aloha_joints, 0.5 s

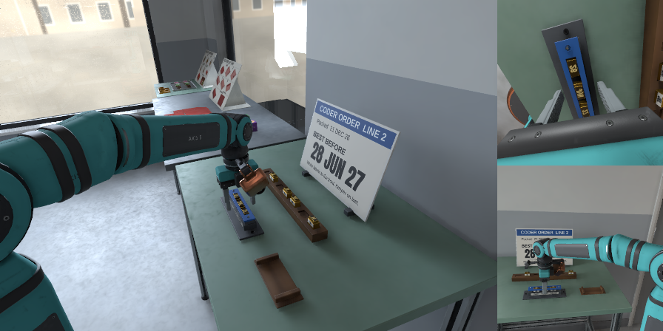R joints -50 -5 111 0 74 133, 407 406 43, 0 0 -100, 99 12 0, 64. Camera 316 -305 524, 15 88 -45, 98 -21 -7
[-0.866, -0.091, 1.943, -0.004, 1.286, 2.321, 0.58]

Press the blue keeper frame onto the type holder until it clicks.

[-0.872, -0.110, 1.884, -0.004, 1.363, 2.326, 0.58]
